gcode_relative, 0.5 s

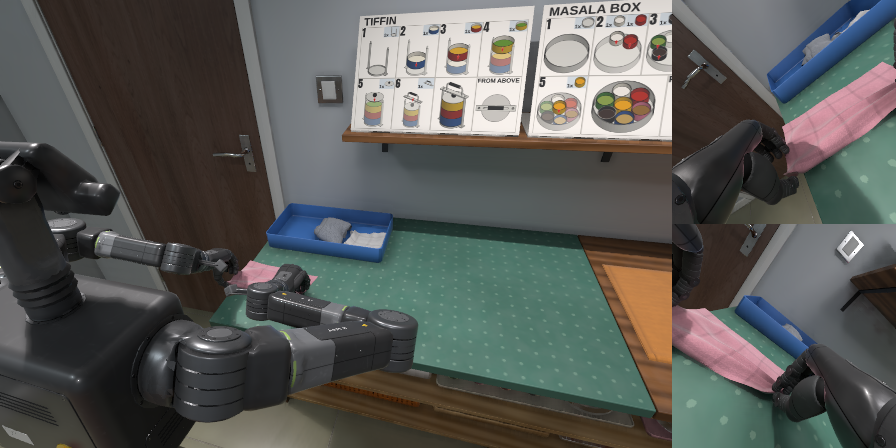R 490 -111 804, 43 0 -90, 90 0 43, 0, tips 15 33 124, 23 45 124, 4 45 125, -13 47 122, -28 49 109. L 483 95 810, 16 0 -99, -99 1 -16, 35, tips 15 -22 124, 21 -72 125, 4 -72 126, -12 -72 122, -27 -75 109. Base. Camera -176 -488 1509, 79 28 -55, 29 -96 -7

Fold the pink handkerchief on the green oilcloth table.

T1 G91 G1 X0.0 Y0.0 Z0.0 A0.0 B0.0 C0.0 S0.5
T2 G91 G1 X-0.6 Y0.0 Z-9.2
